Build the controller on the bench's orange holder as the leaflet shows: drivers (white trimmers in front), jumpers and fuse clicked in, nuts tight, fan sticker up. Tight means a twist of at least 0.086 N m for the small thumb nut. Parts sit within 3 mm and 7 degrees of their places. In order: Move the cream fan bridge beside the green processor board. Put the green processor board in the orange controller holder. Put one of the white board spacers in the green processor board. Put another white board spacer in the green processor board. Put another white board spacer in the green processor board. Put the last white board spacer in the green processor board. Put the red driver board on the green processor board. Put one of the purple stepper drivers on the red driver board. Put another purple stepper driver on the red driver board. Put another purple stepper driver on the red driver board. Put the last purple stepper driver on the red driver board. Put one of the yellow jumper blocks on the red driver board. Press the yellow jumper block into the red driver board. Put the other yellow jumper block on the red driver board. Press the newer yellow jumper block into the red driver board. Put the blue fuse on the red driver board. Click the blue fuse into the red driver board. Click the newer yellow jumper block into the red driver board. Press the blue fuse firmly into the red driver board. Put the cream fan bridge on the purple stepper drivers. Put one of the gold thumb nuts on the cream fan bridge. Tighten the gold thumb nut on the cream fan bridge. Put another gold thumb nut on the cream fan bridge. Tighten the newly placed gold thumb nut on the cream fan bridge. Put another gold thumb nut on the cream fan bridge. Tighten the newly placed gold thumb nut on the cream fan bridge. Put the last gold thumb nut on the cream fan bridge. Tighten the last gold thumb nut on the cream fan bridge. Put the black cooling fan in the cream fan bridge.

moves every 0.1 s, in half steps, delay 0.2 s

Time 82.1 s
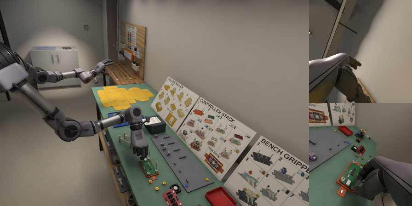C526 R497668432499600500542500409017t515530625i522563625m505562625r489540566l473538559e415621414 L416611623562523575466594500096t515512623i526395624m505394625r484394622l460398603e319605535

hold
R500500500
Ri500501500
Rt500496501i501507502m500497498
Rt500483502i502520503m500486485
Rt500468501i503531501m500480467
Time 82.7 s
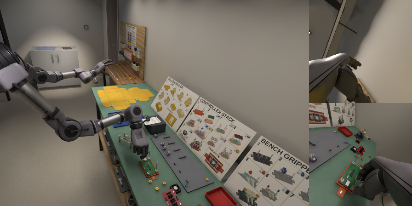C526 R497666432499600500542500409017t515530625i522563625m505562625r489540566l473538559e415621414 L416611623562523575466594500096t515512623i526395624m505394625r484394622l460398603e319605535

Rt500464498i503533498m500487459
Rt500473496i502523496m500496466
hold
Rm500500493
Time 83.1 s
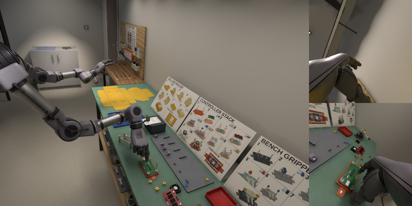C526 R497666432499600500542500409051t515502626i525593627m505543593r489540566l473538559e415621414 L416611623562523575466594500096t515512623i526395624m505394625r484394622l460398603e319605535

hold
hold
hold
hold
R500498500t500502501i500498501
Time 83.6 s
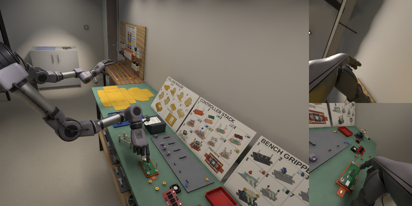C526 R497666432499600500542500409071t515488623i526605624m505544575r489540566l473538559e415621414 L416611623562523575466594500096t515512623i526395624m505394625r484394622l460398603e319605535

R500490500t500509501i499492501
R500476500t500512501i499489501
R500460500t500513500i499488500
R502450498t500511495i499490496
R505458491500494500500t500511490i499490491
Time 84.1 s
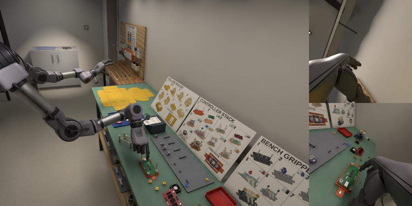C526 R497662432499600500542500409056t515498624i525595626m505544575r489540566l473538559e415621414 L416611623562523575466594500096t515512623i526395624m505394625r484394622l460398603e319605535

R512474482498486498500t500511486i499490487
R521490461496472497500t500511489i499491488
R533498444493458493500t500501500i500499500m500500499
R543500424493446491500t501503499i500496499m500500498r500500499l500500499
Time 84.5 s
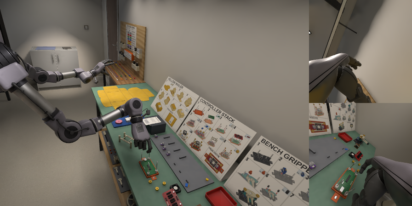C526 R498655429500600499549499413034t515513613i524580615m505544575r489540566l473538559e417620410 L416611623562523575466594500096t515512623i526395624m505394625r484394622l460398603e319605535

R548500416493438489500t501501498i500498498m500500499r500500501l500500501
R551500409494434485500t500502496i500497495r500500501l500500501
R551500407496432484500t500500499i500501499m500500501r500500501
R551500407498430484500t500503499i500497499m500500501r500500499l500500499
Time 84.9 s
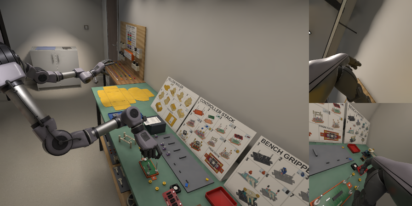C526 R508655413508600494579490440028t516517610i524576611m505544573r489540566l473538560e416618388 L416611623562523575466594500096t515512623i526395624m505394625r484394622l460398603e319605535

R551500409500432484500t500501499i500498499r500500499l500500499
R551500409502432486500t500501499r500499500
R550500413504434485500r500500501
R541500426505444489500
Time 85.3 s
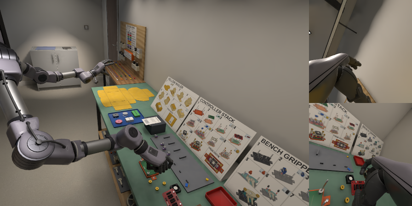C526 R520655393521598499597479486026t516518608i523574609m505544574r489540565l473538559e418598355 L416611623562523575466594500096t515512623i526395624m505394625r484394622l460398603e319605535

R531506440505456493500
R521518459505472493500
R513534478503486494500
R507556491
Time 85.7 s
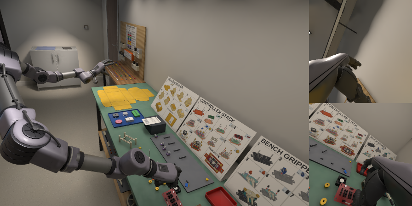C526 R528656379526596511594472522026t516518608i523574609m505544574r489540567l473538559e421584346 L416611623562523575466594500096t515512623i526395624m505394625r484394622l460398603e319605535

R502568498
R500568502
R502558500
R502542500
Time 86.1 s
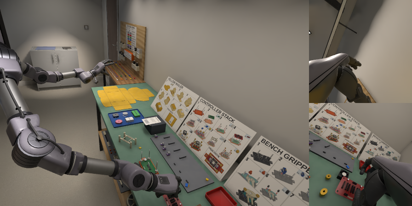C526 R529668377527595514592470525026t516518608i523574609m505544574r489540567l473538559e420594353 L416611623562523575466594500096t515512623i526395624m505394625r484394622l460398603e319605535

R502526500
R500512498
hold
hold
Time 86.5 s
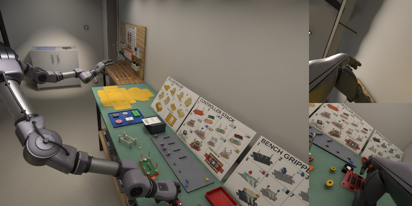C526 R529676377527595513592470525026t516518608i523574609m505544574r489540567l473538559e421600360 L416611623562523575466594500096t515512623i526395624m505394625r484394622l460398603e319605535

R505510507498500502500
R510520517
R508522519498500500500
R505518511498500500500t500503500i500499500
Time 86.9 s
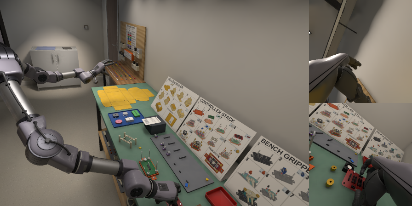C526 R530677378526596512592471525026t516518608i523574609m505544574r489540567l473538559e422601362 L416611623562523575466594500096t515512623i526395624m505394625r484394622l460398603e319605535

R502512502t500506500i500495500
R502506502
R500504500i500495500
Ri500496500
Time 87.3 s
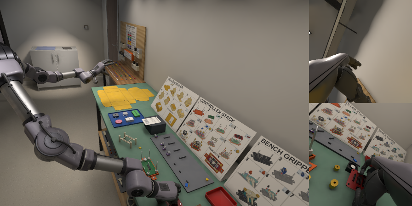C526 R531681380526596512592471525021t516522608i523571609m505544574r489540567l473538559e424603367 L416611623562523575466594500096t515512623i526395624m505394625r484394622l460398603e319605535

Rt500497500i500499500
Rt500500499i500498499m500500499r500500498l500500499
Rt500502499i500498499m500500497r500500497l500500497
R500498500i500497499
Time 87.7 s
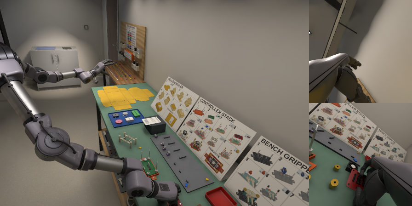C526 R531681380526596512592471526019t516522608i523568609m505544574r489540567l473538559e424604368 L416611623562523575466594500096t515512623i526395624m505394625r484394622l460398603e319605535

R500494500t500503500m500500497r500500497
R500488500i500496500m500500497r500500497l500500498
R498478502m500500497
R494460513500500502500t501503499m500500497r500501497l500501498
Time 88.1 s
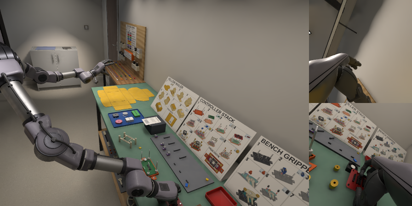C526 R531680380526596512592472525018t515523608i523568609m505544571r489540563l473538556e424604367 L416611623562523575466594500096t515512623i526395624m505394625r484394622l460398603e319605535

R487442526499498504500t501504499m500500497
R474428548497498506500t501505499i500495498l500501499
R460422571495498511500m500501498r500501498l500501498
R450430587496498515500t500506498i499494497m500501498r500501498
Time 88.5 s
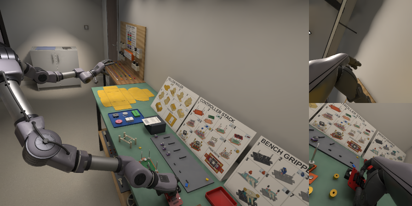C526 R528670384524597510593474527017t516523608i523567610m505544567r488541559l473538554e421601360 L416611623562523575466594500096t515512623i526395624m505394625r484394622l460398603e319605535

R445438597496498515500t501507498i500493497m500501497r500501498l500501498
R444460600494496515500r500501498
R443480598494496517500t501508497i499492496l500501499
R447494593494496517500m500500499
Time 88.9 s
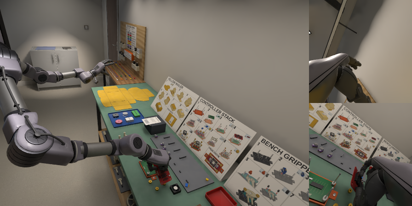C526 R518656403515599506594484529018t515523609i523567610m505545564r488542557l472540552e421590350 L416611623562523575466594500096t515512623i526395624m505394625r484394622l460398603e319605535

R452498586494496515500
R462510569496498513500
R473522546497498508500
R487526524t502507498i499493497l500500499
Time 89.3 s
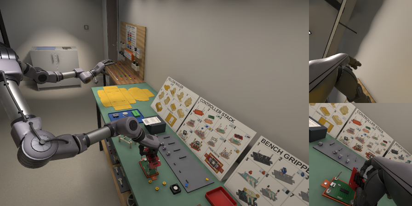C526 R506655422504600502595495531017t514524609i523567610m505545563r488543556l472540551e419600358 L416611623562523575466594500096t515512623i526395624m505394625r484394622l460398603e319605535

R495522509t503504498i500495498
R498514502t503503499i500496499m500500501l500500501
Rt502503499m500500502r500499501l500499502
Rm500499502r500499502
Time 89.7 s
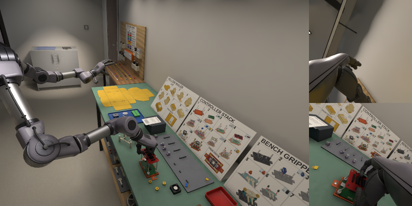C526 R503660427502600501595498532018t515523609i523567610m505545563r488543556l472540551e416609366 L416611623562523575466594500096t515512623i526395624m505394625r484394622l460398603e319605535

Rt500504499i500496499m500499502
Rt500504499i500497499m500500501
Rt499501501i500499501m500499509r500498508l501498507
Rt499503501i500497501
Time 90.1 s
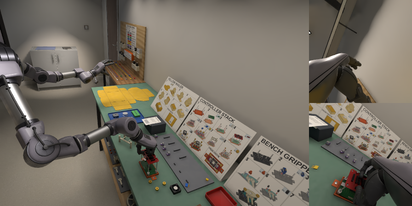C526 R503660427502600501595498532011t516527608i522562609m505544565r488542558l472539553e416610366 L416611623562523575466594500096t515512623i526395624m505394625r484394622l460398603e319605535

Rt499503501i499497501
Rt500504500i500495500
Rt500504500i500495500r500500501
Rt500504500i500495500
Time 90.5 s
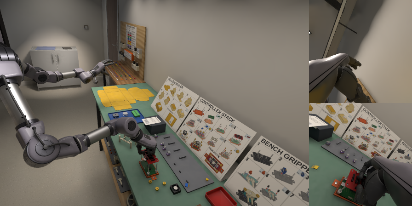C526 R503660427502600501595498532005t515531609i522559609m505543574r489540565l473537559e416609366 L416611623562523575466594500096t515512623i526395624m505394625r484394622l460398603e319605535

Ri500495500
Rt500504500i500495500
Rt500504500
R502500500t500504500
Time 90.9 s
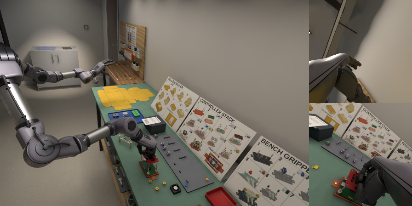C526 R503660427502600501595498532000t515535609i521553610m505543574r489540566l473537559e416609366 L416611623562523575466594500096t515512623i526395624m505394625r484394622l460398603e319605535

R502502498501504494500t500505500i500499500
R501502496503504492500t500505500
Rt500501499i500499499
Rt501502498i500496498m500500499r500500498l500501499
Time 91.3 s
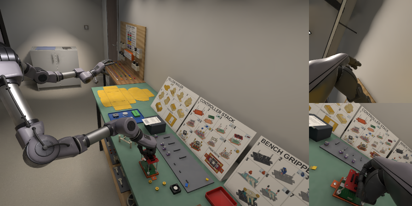C526 R504660426504600502595495530000t515539609i521551610m505543574r489540566l473537559e415610366 L416611623562523575466594500096t515512623i526395624m505394625r484394622l460398603e319605535

Rt501502498m500500497r500500497l500500498
Rr500500497l500500497
R500498500m500500497r500500497
R500492500m500500497r500501498l500501498
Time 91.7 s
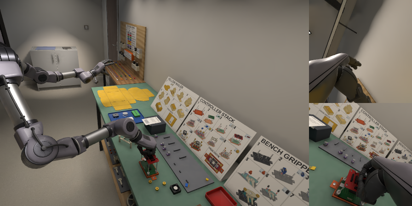C526 R504660426505600502595494530000t515540608i521550609m505543572r489540564l473538558e414610365 L416611623562523575466594500096t515512623i526395624m505394625r484394622l460398603e319605535

R500482500r500501498
R500472500l500501499
R500466500t500502499i500498499m500501499
R500474500l500500499
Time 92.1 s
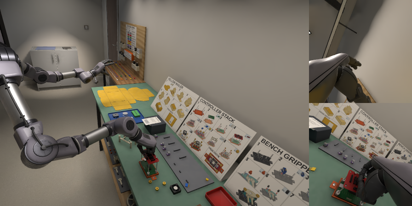C526 R504658426505600502595494530000t515540608i521549609m505543569r489541561l473538556e415609364 L416611623562523575466594500096t515512623i526395624m505394625r484394622l460398603e319605535

R500484500
R500494500
hold
Ri500499499
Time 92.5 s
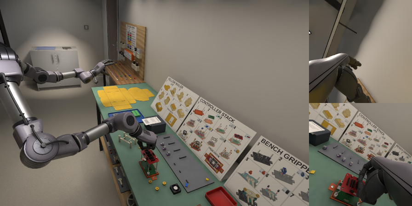C526 R504653426505600502595494530000t515540608i521550610m505544568r489541561l473538555e417605361 L416611623562523575466594500096t515512623i526395624m505394625r484394622l460398603e319605535

hold
Ri500499500
Rt500495506i501509509m500499508
Rt498478515i502528517m500506532r500500501l500500501
Rt499462516i504542515m500531551r500499503l500500502
Rt501458509i504546505m500556547r500499505l500499504
Rt502471501i503529498m500550525l500499504
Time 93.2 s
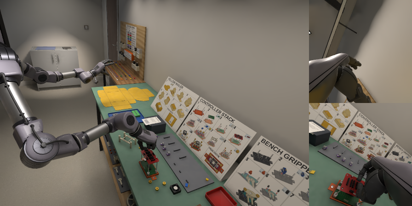C526 R504653426505600502595494530003t514533615i522560620m505542579r489541561l473538555e417605361 L416611623562523575466594500096t515512623i526395624m505394625r484394622l460398603e319605535

Rt502484498m500529506
Rt500492498m500515500
Rm500509500
hold
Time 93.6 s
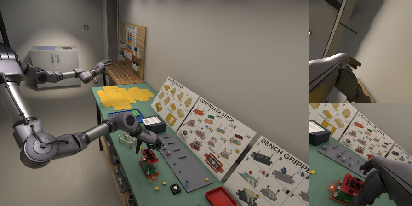C526 R504653426505600502595494530094t515492624i526603625m505597626r489540566l473537559e417605361 L416611623562523575466594500096t515512623i526395624m505394625r484394622l460398603e319605535

R500500500500498500500t500504501i500497500m500494499
R502500500498494500500t500508501i499494500m500489499
R504502500498488502500t500511501i499492500m500489500
R506504501497482504500t500511500i499493499m500490500
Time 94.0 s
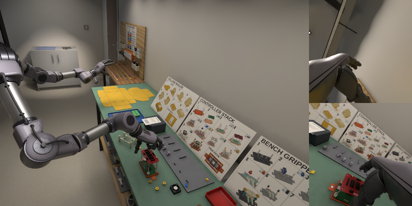C526 R504653426505600502595494531096t515488623i526602626m505604625r489540566l473537559e418604361 L416611623562523575466594500096t515512623i526395624m505394625r484394622l460398603e319605535

R506508501497480504500t500511500i499493499m500494500
R504510501498484502500t500505500i500496500m500495500
R502508500498490500500t500504500i500496500m500497500
Rt500506500i500499500m500497500
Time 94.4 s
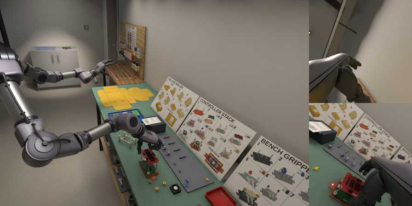C526 R505654426503600500591498542074t515502624i525592625m505591625r489540566l473537559e419603361 L416611623562523575466594500096t515512623i526395624m505394625r484394622l460398603e319605535

R500502500500500500500t500501500m500499500
Ri500499500
hold
R500508504500500502500t500499500
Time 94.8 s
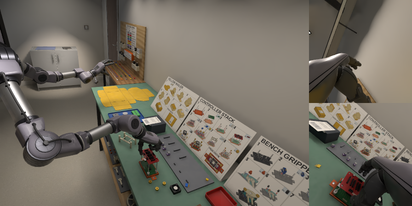C526 R505655426503600500589498546066t515508624i524589625m505587625r489540566l473537559e420603362 L416611623562523575466594500096t515512623i526395624m505394625r484394622l460398603e319605535

R499520510
R498526514502500502500
R497522510
R499516504t500504500i500497500m500497500
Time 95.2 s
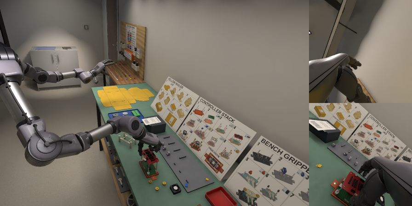C526 R505658427501600500589499546067t515506624i524588625m505588625r489540566l473537559e419605364 L416611623562523575466594500096t515512623i526395624m505394625r484394622l460398603e319605535

R500510500t500505500i500495500m500495500
Rt500505500
Rt500505500i500495500m500495500
Rt500504500i500495500m500495500
